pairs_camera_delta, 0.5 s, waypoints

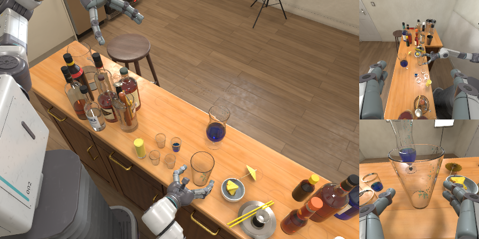R 63 209 961, 55 -35 76, 80 48 -36, 98, tips 0 -58 145, 12 57 147, -12 57 147. L -178 -273 787, 62 77 12, -66 60 -45, 126, tips 0 75 145, 12 -74 147, -12 -74 147. Camera 970, 0 -60 -80

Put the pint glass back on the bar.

R: position x=-50 y=+10 z=-99 rotation rx=+0.0 ry=+0.0 rz=-0.1 grip=+7 thumb thumb_x=+0 thumb_y=-2 thumb_z=+0 index index_x=+0 index_y=+3 index_z=+0 middle middle_x=+0 middle_y=+3 middle_z=+0 | L: position x=-1 y=+1 z=-1 rotation rx=+0.1 ry=+0.0 rz=+0.0
